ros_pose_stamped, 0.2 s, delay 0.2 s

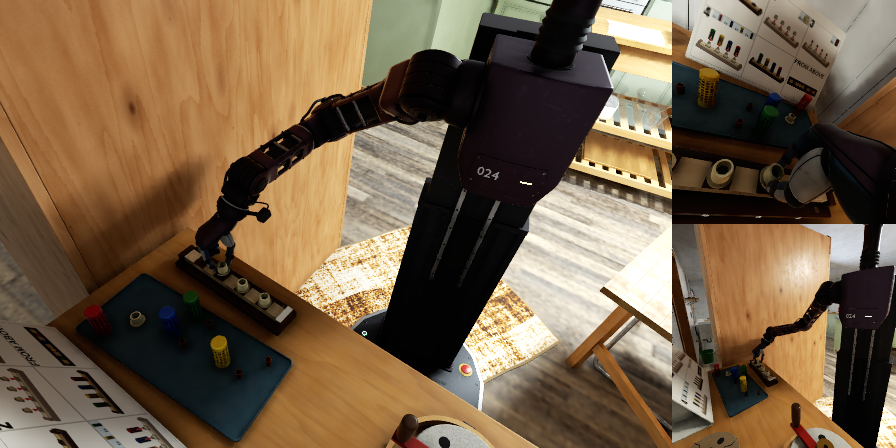R 283 -487 65, 10 13 -99, 79 -62 0, 9, tips 13 22 104, 14 50 106, 6 38 53, -8 35 47, -18 35 43. Base. Camera 742 -116 739, -70 -19 -69, -34 94 8
pose: {position: {x: 0.2835, y: -0.4869, z: 0.0648}, orientation: {x: -0.896, y: -0.436, z: -0.075, w: 0.038}}
gripper: {position: 0.0089}
thumb: {thumb_x: 0.0131, thumb_y: 0.0225, thumb_z: 0.1043}
index: {index_x: 0.0136, index_y: 0.0496, index_z: 0.1056}
middle: {middle_x: 0.0058, middle_y: 0.0384, middle_z: 0.0526}
ring: {ring_x: -0.0082, ring_y: 0.0353, ring_z: 0.0474}
little: {little_x: -0.0181, little_y: 0.0349, little_z: 0.0426}
base: {forward: 0.0000, left: 0.0000, turn_left: 0.000}

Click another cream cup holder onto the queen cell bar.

pose: {position: {x: 0.2838, y: -0.4895, z: 0.0519}, orientation: {x: -0.896, y: -0.436, z: -0.075, w: 0.038}}
gripper: {position: 0.0000}
thumb: {thumb_x: 0.0136, thumb_y: 0.0347, thumb_z: 0.1013}
index: {index_x: 0.0154, index_y: 0.0375, index_z: 0.1014}
middle: {middle_x: 0.0058, middle_y: 0.0384, middle_z: 0.0525}
ring: {ring_x: -0.0083, ring_y: 0.0346, ring_z: 0.0481}
little: {little_x: -0.0178, little_y: 0.0349, little_z: 0.0425}
